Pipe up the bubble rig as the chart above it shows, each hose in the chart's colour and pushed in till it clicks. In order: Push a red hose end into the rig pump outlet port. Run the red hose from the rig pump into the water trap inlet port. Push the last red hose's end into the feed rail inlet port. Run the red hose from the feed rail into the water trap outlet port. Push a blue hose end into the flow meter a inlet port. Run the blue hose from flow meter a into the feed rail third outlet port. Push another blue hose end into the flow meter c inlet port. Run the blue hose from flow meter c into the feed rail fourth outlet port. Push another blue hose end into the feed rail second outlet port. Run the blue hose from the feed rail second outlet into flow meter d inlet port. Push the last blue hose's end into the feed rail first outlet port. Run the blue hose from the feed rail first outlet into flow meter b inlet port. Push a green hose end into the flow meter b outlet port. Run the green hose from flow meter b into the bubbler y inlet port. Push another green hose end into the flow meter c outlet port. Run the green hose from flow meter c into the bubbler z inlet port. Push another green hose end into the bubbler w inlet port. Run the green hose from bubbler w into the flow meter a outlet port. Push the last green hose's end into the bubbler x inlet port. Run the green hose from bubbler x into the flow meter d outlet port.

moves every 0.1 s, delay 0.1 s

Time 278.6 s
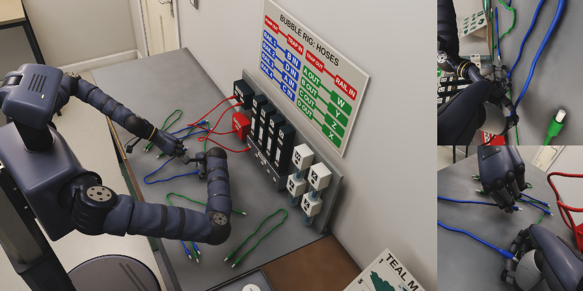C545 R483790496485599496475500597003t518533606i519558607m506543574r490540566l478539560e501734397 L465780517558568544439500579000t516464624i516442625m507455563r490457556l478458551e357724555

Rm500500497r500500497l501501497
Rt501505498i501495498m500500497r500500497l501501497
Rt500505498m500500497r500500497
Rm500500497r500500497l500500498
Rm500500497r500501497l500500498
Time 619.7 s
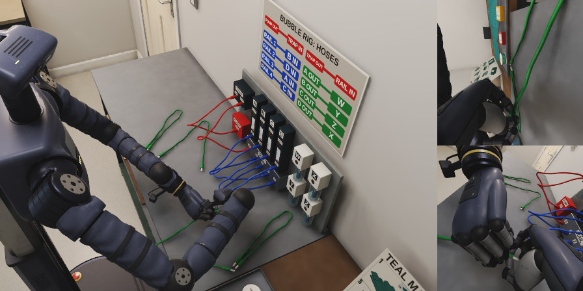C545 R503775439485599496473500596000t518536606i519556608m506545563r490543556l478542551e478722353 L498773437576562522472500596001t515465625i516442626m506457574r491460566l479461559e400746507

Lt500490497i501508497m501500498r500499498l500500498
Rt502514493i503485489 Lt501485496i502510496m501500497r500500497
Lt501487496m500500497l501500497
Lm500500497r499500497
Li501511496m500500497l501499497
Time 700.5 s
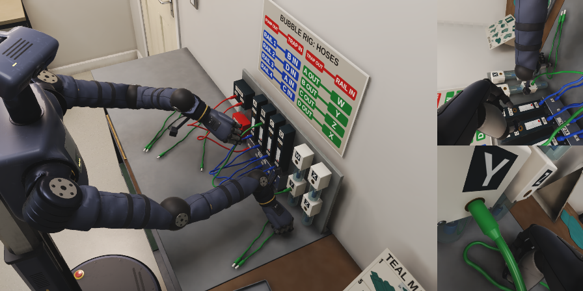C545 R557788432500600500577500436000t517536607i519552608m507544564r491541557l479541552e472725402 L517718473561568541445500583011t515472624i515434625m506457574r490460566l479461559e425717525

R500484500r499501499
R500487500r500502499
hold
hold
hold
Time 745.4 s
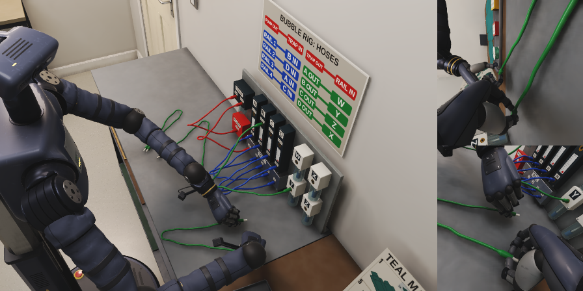C545 R523782406485599503526501597000t518535606i519555608m507545563r490543556l478542551e458735343 L519778435572568509487500599000t515463624i516442626m507455563r490457556l478458550e425730507

R510472519496494501500 L497467496500496500500
R511467523495492501500 L496460495500496500500
R512464525495492501500 L496456495500496500500
R513462525495492501500 L497455496500495500500
R512462525494492501500 L497455497500495500500
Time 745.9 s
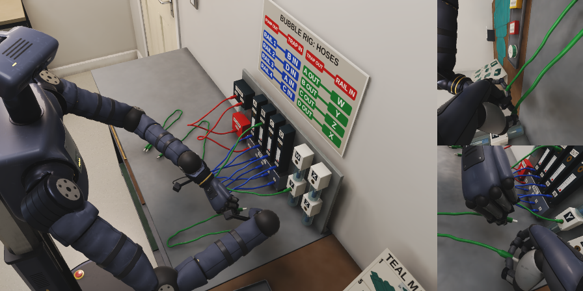C545 R528766416483598493514509599000t518535606i519555608m507545563r490543556l478542551e469729352 L517759433572568514480500598000t515463624i516442626m507455563r490457556l478458550e426729508

R512463525494492501500 L498456504500495500500
R512463526494492500500 L500458512500494500500
R512463526495492500500 L503465523500494500500
R511463525495492500500 L505473533500495500500
R510467523495493500500 L507481539500495500500
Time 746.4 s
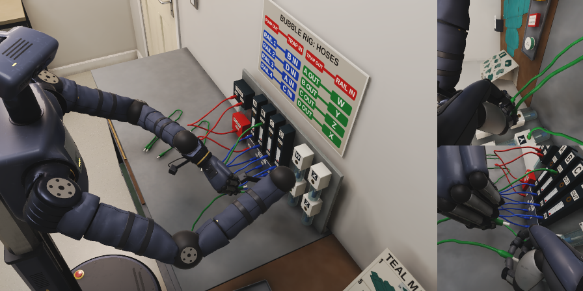C545 R535746429484597481499519598000t518535606i519555608m507545563r490543556l478542551e483715369 L517738439570568521470501595000t515463624i516442626m507455563r490457556l478458550e429723511

R509471520495494500500 L508488542500495501500
R507479514497495500500 L509490543500495500500
R504486509498497499500 L509492543501495500500
R502494504 L509492543501496500500
L510492543500496500500
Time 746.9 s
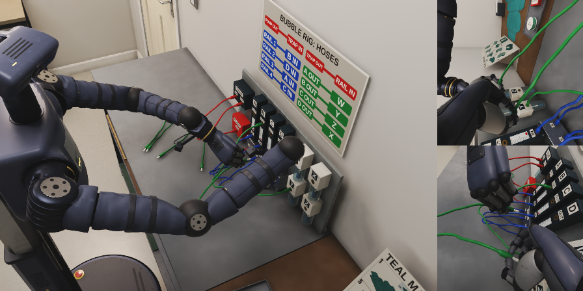C545 R539734437487595473490526596000t518535606i519555608m507545563r490543556l478542551e488702383 L521732462568568528462500592000t515463624i516442626m507455563r490457556l478458550e426718523

L514493542500496500500
L519495538500496500500
L524497531
L525500522500499500500
L521501513
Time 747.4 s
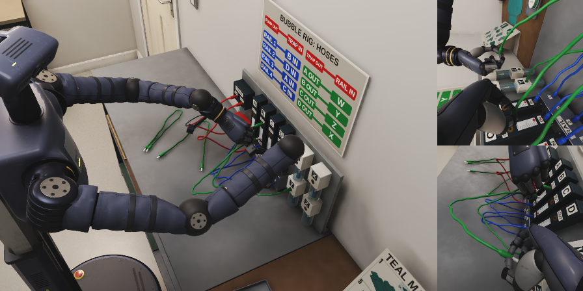C545 R539734437487595473491526596000t518535606i519555608m507545563r490543556l478542551e489701384 L531729483566568532457500590000t515463624i516442626m507455563r490457556l478458550e424713529

L514501507
R499499500 L506501503
R499499500
L500500500
R500500500500499501500
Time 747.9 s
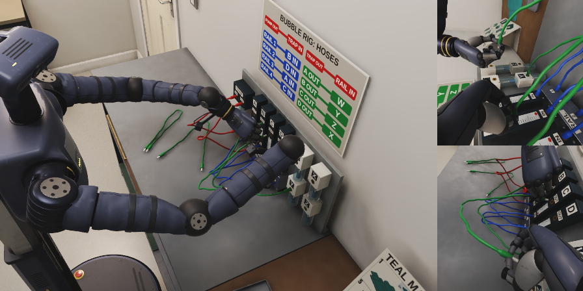C545 R539734437487595473491526596000t519535606i519555608m507545563r490543556l478542551e489701384 L536730485566568532457500590000t515463624i516442626m507455563r490457556l478458550e427711528

hold
R500500500500500500500
hold
Rt502515492i503485489
hold
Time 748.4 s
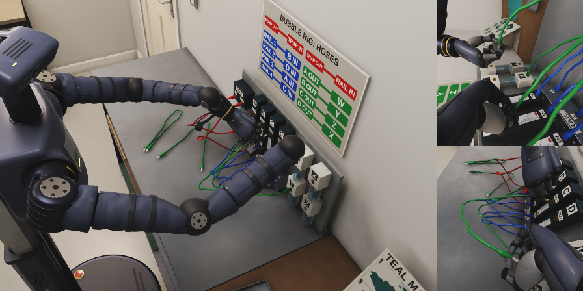C545 R539734437487595473490526596000t519535606i519555608m507545563r490543556l478542551e489701384 L536730485566568532456500590000t515463624i516442626m507455563r490457556l478458550e427711528

hold
hold
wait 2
L502499501
L505500502
L506500502
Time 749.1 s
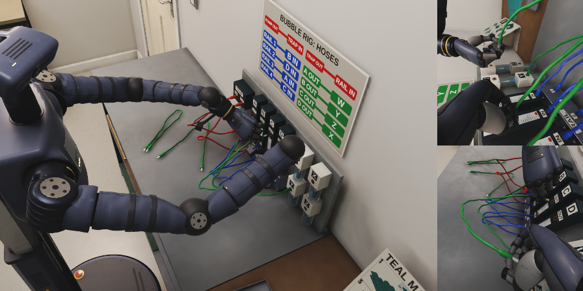C545 R539734437487595473490526596000t519535606i519555608m507545563r490543556l478542551e489701384 L537730486566568532456500590000t515463624i516442626m507455563r490457556l478458550e427710528

L506500502
L505499502
R499499500 L503499501
L503500501
L503500501
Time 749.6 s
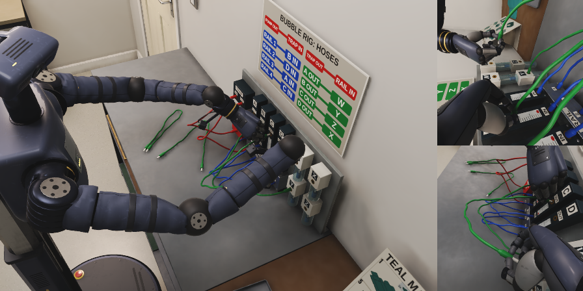C545 R539734437487595473490526596000t519535606i519555608m507545563r490543556l478542551e489701384 L540730487566568532456500590000t515463624i516442626m507455563r490457556l478458550e429709526

L502500501
L501499501
L501499501
hold
hold
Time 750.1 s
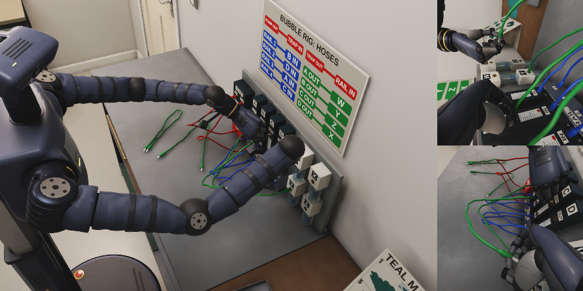C545 R539734437487595473490526596000t519535606i519555608m507545563r490543556l478542551e489701384 L541730487566568532457500590000t516463624i516442626m507455563r490457556l478458550e429709526

L501499501t501484495i503516494l500500501
L501497502i503517494
L502497502
L503499503t502480492i504521491
L504500504t502477490i504524489
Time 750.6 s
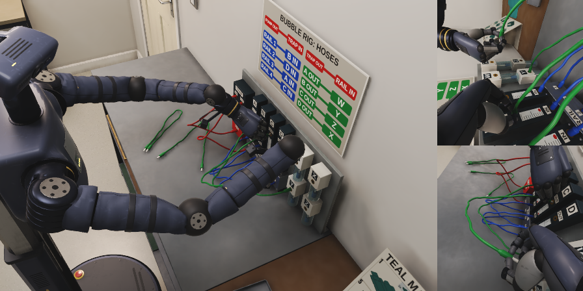C545 R538734437487595473490526596000t519535606i519555608m507545563r490543556l478542551e489701384 L541729487566568532457500590000t516463624i516443626m507455563r490457556l478458551e429708526

L505500504t502474488i505527487
L506500504t503471486i506530485
L506501505t503468484i506533482
Rt501515492 Lt503467484i506534481
hold
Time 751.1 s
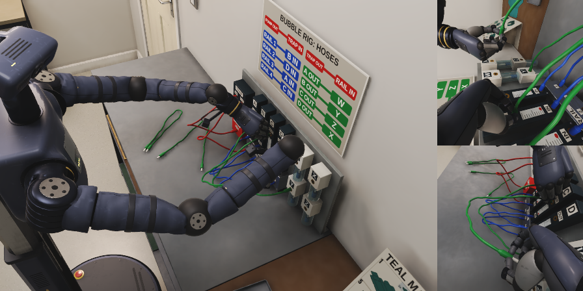C545 R538734437487595473490526596000t519535606i519555608m507545563r490543556l478542551e489701384 L542729488566569531457500590000t516462624i516443626m507455563r490457556l478458551e430708525

Lt503467483
hold
hold
L501501502t502475489i505527487
L499501500t500491497i501510497
L499501499t500501500i500499500
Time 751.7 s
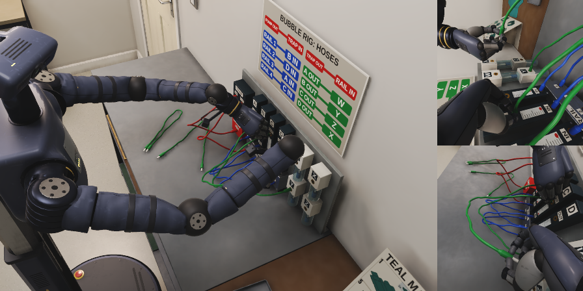C545 R538734437487595473490526596000t518535606i519555608m507545563r490543556l478542551e489701384 L542729488566568532457500590000t516462624i516443626m507455563r490457556l478458551e430708525

Lt500502500i500498500
Lt500503500i500497500
L499500499t500503500i500497500
L497497498t500507500i500494499m500499503r500502504l501502503
L495494498i499496499m500501505r500501503l501503504
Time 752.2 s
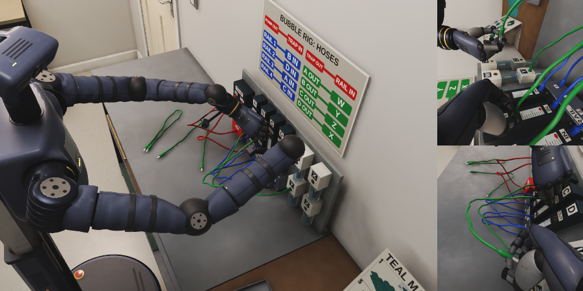C545 R539734437487595473490526596000t518535606i519555608m507545563r490543556l478542551e489701384 L542729488566568532456500590005t516466624i516438626m507455563r490457556l478458551e430708526

L494491498m500501508r500502506l500501503
L494491498t499501500m499500505r500501504l501502503
Lm499499504r500500504l501502503
Lm500500502r500500502l501501503
L500500500m500500502r500500502
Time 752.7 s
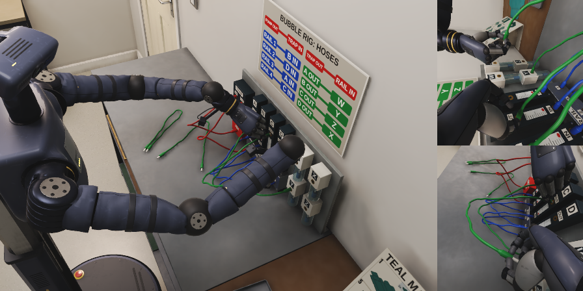C545 R539734437487595473490526596000t518535606i519555608m507545563r490543556l478542551e489701384 L539725487566568532456500590011t515471624i515435625m506456572r490459564l479462557e429708527

Lm500500502r500500502
Lt500498500i500502500m500500502r500501502l500499502
L500502500t501493498i501506498m500500501r500501501l500499501
L500506500t500499500i500502500l500500501
L501510500t501493498i501506498m500500499r500500499l500500499
L501511500t501485496i502514496m500500497r500500497l501500497
L501509500t499503501i499497501m500500501r500500501l501500500
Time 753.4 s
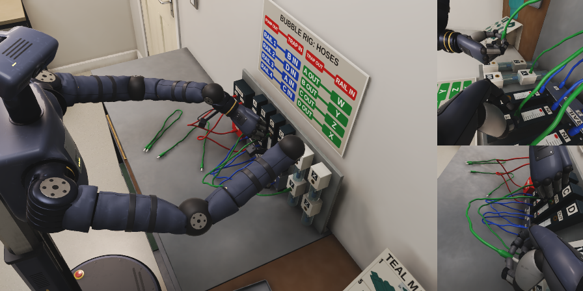C545 R539734437487595473490526596000t518535606i519555608m507545563r490543556l478542551e489701384 L539728487566568532456500590004t516467624i516439624m506456574r490460566l478461559e429709527

L500506500t499508502i499492503
L500504501t499511503i498491503m500500502r500500502l500500502
Lt500504501i500497501
hold
Li500501500
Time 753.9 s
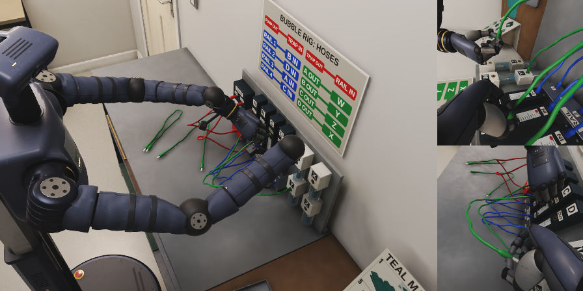C545 R539734437487595473490526596000t518535606i519555608m507545563r490543556l478542551e489701384 L540731487566568532456500590009t515471625i515436626m506456574r490460566l479461560e428710526

hold
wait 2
Lt500494500i501507500
L499499499
Lt500494500i501507500
Lt500494499i501507499
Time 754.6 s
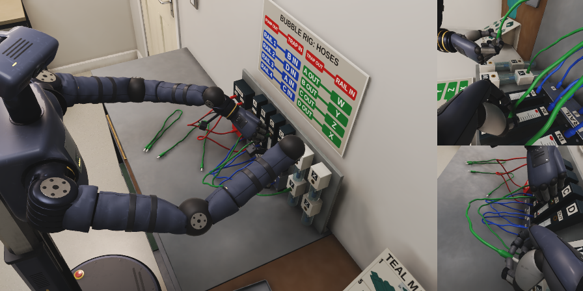C545 R539734437487595473490526596000t518535606i519555608m507545563r490543556l478542551e489701384 L540731487566568532456500590002t515466625i516442626m506456574r490460566l479461560e428710526

Lt500494499i500503499
R500500500 L500500500t500496499i501506498
Lt501492497i502511496m500500498r500500498l500500498
Lt501488496i502515495m500500497r500500497
Lt501485494i503518493m500500497r500500497l501500497
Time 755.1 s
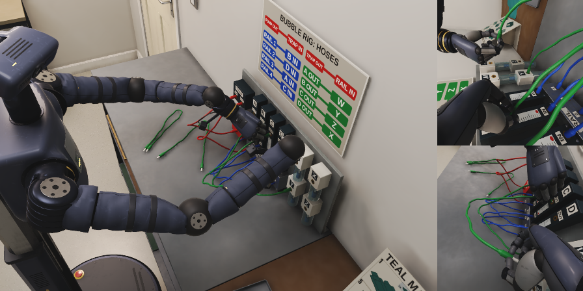C545 R539734437487595473490526596000t518535606i519555608m507545563r490543556l478542551e489701384 L540730487566568532456500590000t515463624i516444626m506456573r490460565l479461559e429710526

L501500501t503473488i506529486m500500497r500500497
L502500503t505461478i508540475m500500497r500500497l501499498
Rt500515492 L503499503t505461478i508540474m500500497r500500497l500500498
L504499504m500500497r500500497l500500498
L504500504t505461478m500500497r500500497l500500498
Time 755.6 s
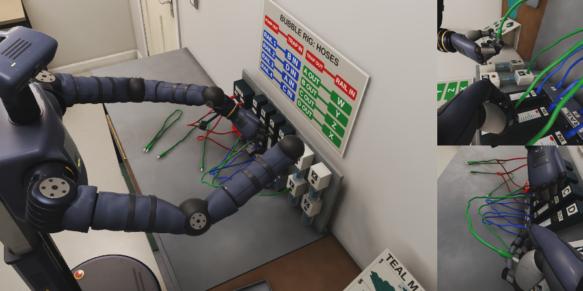C545 R538734437487595473490526596000t518535606i519555608m507545563r490543556l478542551e489701384 L540730487566568531457500590000t516462624i517446626m506456568r490460561l479461555e429710526

L505500505m500500497l500499498
hold
Lm500499497r500499498l500499498
hold
hold
Lr499498499l500499499
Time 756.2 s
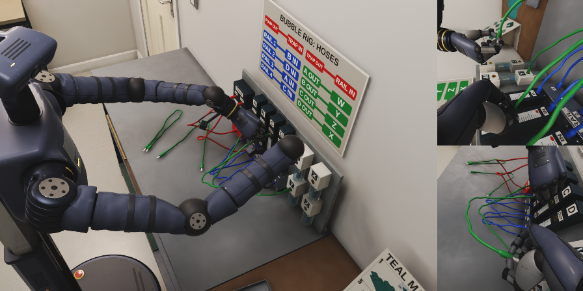C545 R538734437487595473490526596000t517536606i519555608m507545563r490543556l478542551e489701384 L540730487566569531457500590000t516461624i517446626m507455563r490459557l478459551e429709526

hold
L505500505
L506499506
L507499507
L509499508
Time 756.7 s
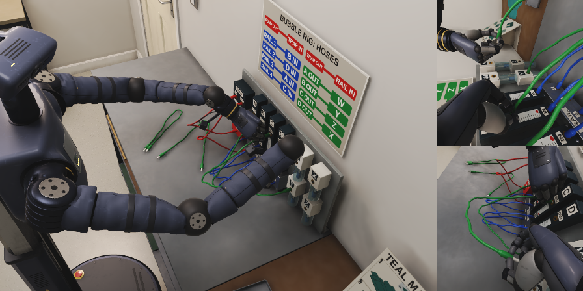C545 R538734437487595473490526596000t517536606i519555608m507545563r490543556l478542551e489701384 L540730487566569531457500590000t516461624i517446626m507455563r490458556l478458551e429709526

L510500509
L511500511
L512500512
L511500511
L511500512
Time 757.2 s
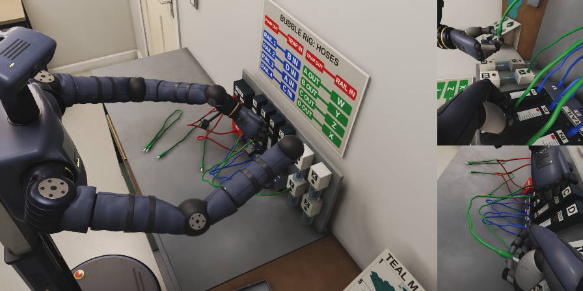C545 R538734437487595473490526596000t517536606i519555608m507545563r490543556l478542551e489701384 L541730488565569531457500590000t516461624i517446626m507455563r490458556l478458551e430709525

hold
hold
hold
hold
L506500507t504464480i507538476m500500501l500500501
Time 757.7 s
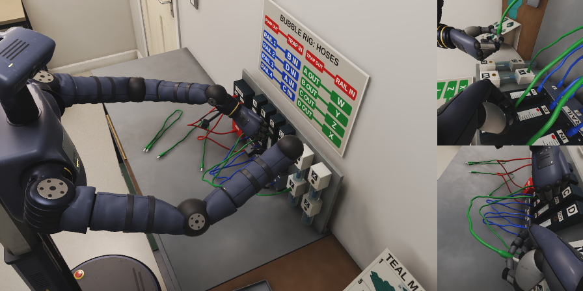C545 R538734437487596473490526596000t517536606i519555608m507545563r490543556l478542551e489701384 L541730488566569531457500590000t516461624i517446626m507455563r490458556l478458551e430708525

L502500503t502480491i503522489m500501504r500501502l501502502
L500500502t499501499i499499498m500500507r500502506l500501504
L499500501t499510501i498489500m500501509l501502505
Lt499512501i498488500m500501507
L499498500i498489500r500500502l500500502
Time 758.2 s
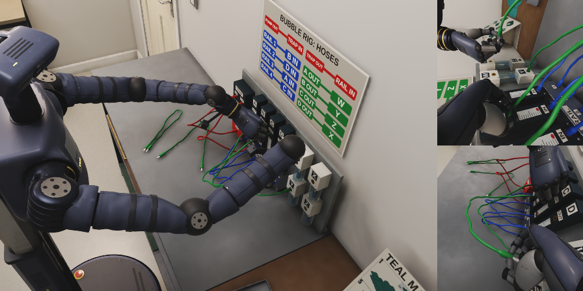C545 R539734438487595473490526596000t517536606i519555608m507545563r490543556l478542551e489701384 L541730488566568532456500590004t515467624i516439625m507456572r490460562l478460556e429709526

L495492498t500503500i499496500r500500502l500500502
L489484495i500501500r500500502
L481478491t500499500r500500502l501500502
L473475487r500500502
L465475484
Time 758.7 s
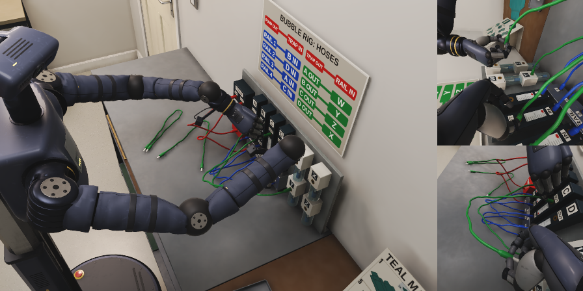C545 R539734437487595473490526596000t517536606i519555608m507545563r490543556l478542551e489701384 L533722484566568532456500590012t515472624i515434625m507457574r490460565l479461559e427708529

L460479481l500500501
L462487482
L468494485
L478498489
L486500492
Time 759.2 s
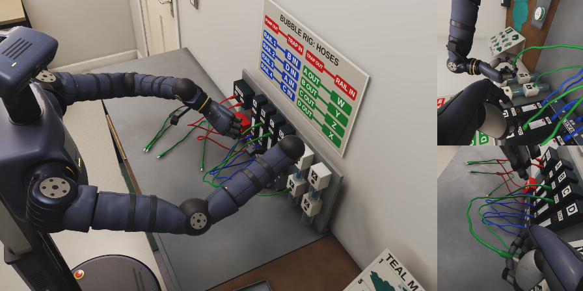C545 R539734437487595473490526596000t517536606i519555608m507545563r490543556l478542551e489701384 L517715476566568532456500590012t515472624i515434625m507457574r490460566l478461560e422709533

L493501496
L497500499
hold
hold
R497504496502500500500 L501503494500501500500
R494510492505501500500 L501506488500503500500
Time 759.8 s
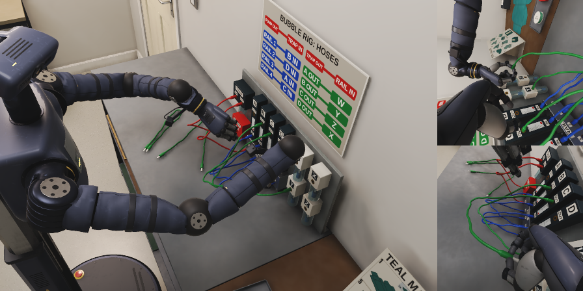C545 R539734437487595473490526596000t517536606i519555608m507545563r490543556l478542551e489701384 L514715475566568532456500590012t515472624i515434625m507457574r490460566l478461560e422710534

R491518487509503501500 L501510480500506500500
R488522483512503501500 L501513473500508500500
R487524481512503501500 L502517466500509500500
R488522482511503501500 L502519461500511500500
R490517487509502501500 L502520460500512500500
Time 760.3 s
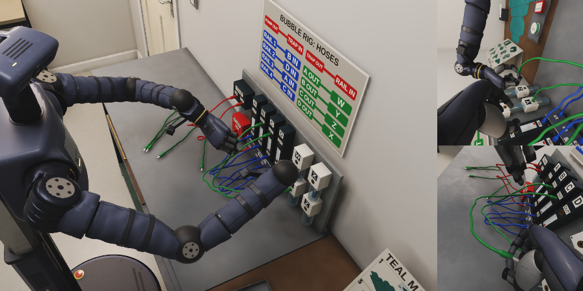C545 R534744431485598489494510599000t517536606i519555608m507545563r490543556l478542551e483715370 L515721463569568524467500594012t515472624i515434625m507457574r490460566l478461560e424713529

R493511492506501501500 L502521460500511500500
R497505497503501500500 L503520461500511500500
R499502500 L502520462500511500500
L502517466500510500500
L501514472499508500500
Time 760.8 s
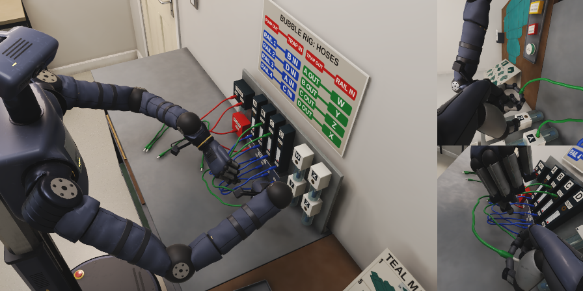C545 R531749427485599500497500600000t517536606i519555608m507545563r490543556l478542551e478722363 L517732441572568510487500599012t515472624i515434625m507457574r490460566l478461560e430716518

L501509481499506500500
L500506488500504500500
L500502494
hold
hold
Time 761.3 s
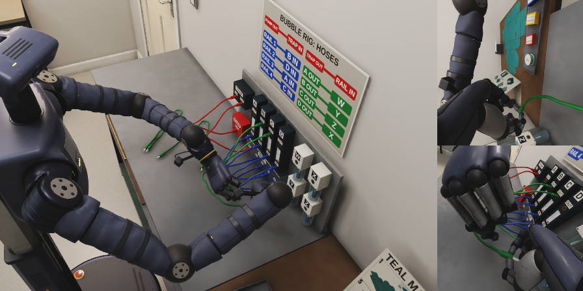C545 R531749427485599499497500600000t517536606i519555608m507545563r490543556l478542551e478722363 L517737431573568503497500600012t515472624i515434625m507457574r490460566l478461560e433717513

L500500501
R500500501 L500500502 B500500499
R500500503500499500500 L500500503 B500500496
R499500504 L500500503 B500500493
R499500504 L499500504500499500500 B500500490
R500500506500499500500t502514493 L499499505 B500500488
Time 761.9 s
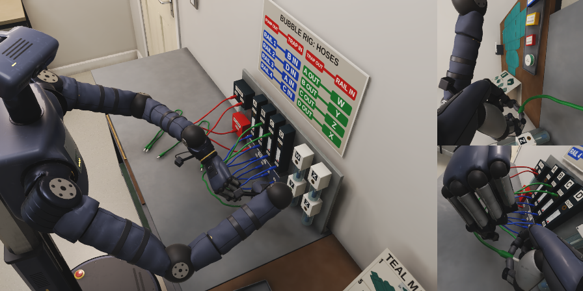C545 R531749427485599499497500600000t517536606i519555608m507545563r490543556l478542551e478721363 L518737431573568502498500600012t515472624i515434625m507457574r490460566l478461560e433717513

R500499509500498500500 L499499508500498500500 B500500485
R499499512500498500500 L500500511500497500500 B500500483
R499500514500497500500 L499501513500497500500 B500500482
R500500517500497500500 L499500515500497500500 B500500481
R500500519500497500500 L499500517500497500500 B500500479
